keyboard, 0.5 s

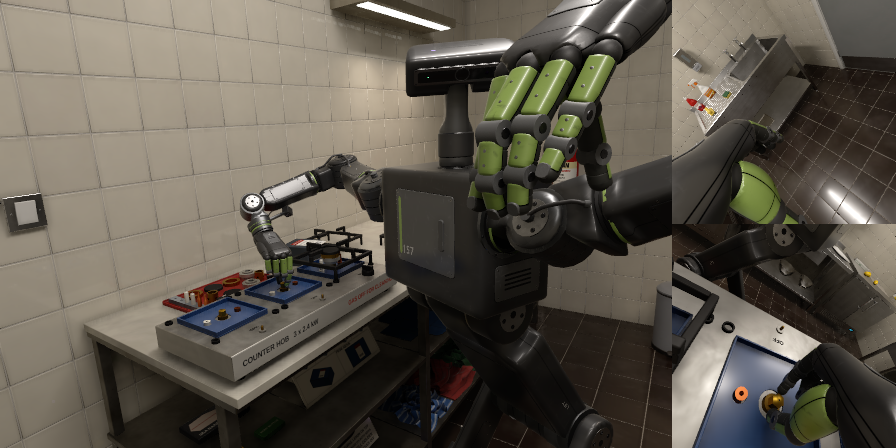R -168 393 1132, 1 100 -2, 61 -2 -80, 10, tips 16 29 124, 16 63 125, 7 45 72, -10 41 63, -22 40 57. L 146 48 311, 0 100 0, 89 0 46, 96, tips 15 12 123, 21 -106 124, 4 -106 125, -13 -107 122, -28 -104 102. Base. Camera 1350, -1 21 98, 100 6 0

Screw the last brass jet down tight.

R> x10 thumb -8 11 0 index 7 -11 -1
